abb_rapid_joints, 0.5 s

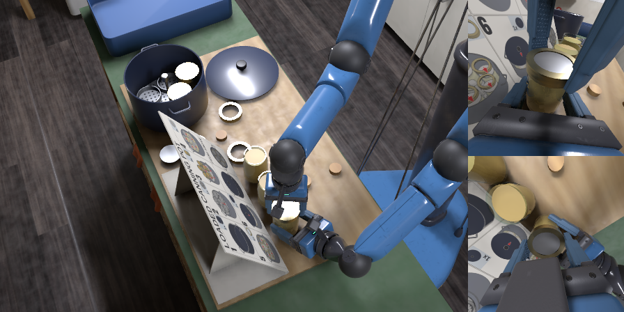R joints -30 35 61 0 -96 155, 567 61 112, 0 0 -100, -81 58 0, 70. L joints 7 20 46 76 -75 69, 566 61 51, 25 -92 -32, -96 -26 0, 68. Torso joints 829. Base. Camera 934 607 1288, -23 -52 -82, -87 49 -6
T_ROB_R: MoveAbsJ [-29.5,35.4,60.6,0.1,-96.0,155.2], vmax, fine, tool0;
T_ROB_R: g_MoveTo 70.3;
T_ROB_L: MoveAbsJ [6.6,20.0,46.0,76.1,-75.0,69.5], vmax, fine, tool0;
T_ROB_L: g_MoveTo 67.7;
Set_torso [828.8];
Set_base [0.0,0.0,0.0];

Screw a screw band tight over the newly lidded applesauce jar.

T_ROB_R: MoveAbsJ [-29.6,35.5,60.4,0.1,-96.0,155.3], vmax, fine, tool0;
T_ROB_R: g_MoveTo 85.3;
T_ROB_L: MoveAbsJ [6.4,20.0,46.2,75.8,-74.8,69.9], vmax, fine, tool0;
T_ROB_L: g_MoveTo 57.8;
Set_base [0.2,0.0,0.0];
